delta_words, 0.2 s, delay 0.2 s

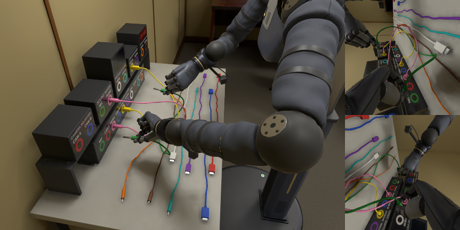R -22 491 777, -74 61 28, -36 0 -93, 2, tips 14 34 125, 18 56 127, 6 44 63, -10 43 56, -22 42 51. L -114 563 604, -78 62 10, -13 0 -99, 3, tips 14 -33 124, 16 -57 126, 7 -45 64, -10 -43 57, -22 -41 52. Base. Camera 673, 0 61 79, 100 0 0

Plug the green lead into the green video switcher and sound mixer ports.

R left 8 up 9 near 34 ccw 10 close 2t506513496i500485495m500501499r500500500l500500500 L left 47 down 49 away 8 cw 3 close 2t503484495i503516494m500500500r500500498l500500499 B500500500
